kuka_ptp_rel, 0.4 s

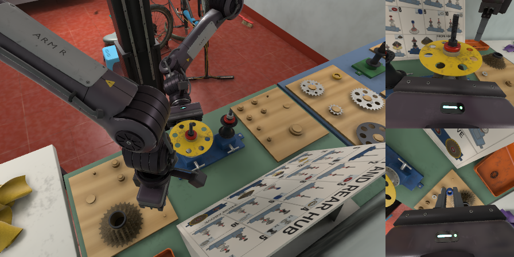R joints 84 25 -119 72 -57 4 88, 538 -181 123, 1 1 -100, 78 -63 0, 16. L joints 6 13 -83 74 61 -6 29, 423 -39 99, 94 -25 -21, -26 -97 0, 24. Torso joints 900. Base. Camera 746 -216 653, -53 30 -80, 49 87 0

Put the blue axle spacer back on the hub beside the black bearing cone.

R: PTP_REL {A1 8.33, A2 1.99, A3 2.53, A4 14.65, A5 -6.50, A6 -0.79, A7 -0.79}
R: GRIP(0.4)
L: PTP_REL {A1 -0.01, A2 -0.12, A3 0.02, A4 -0.27, A5 -0.02, A6 0.10, A7 0.12}
L: GRIP(0.2)
SET_torso({t1 0.9})
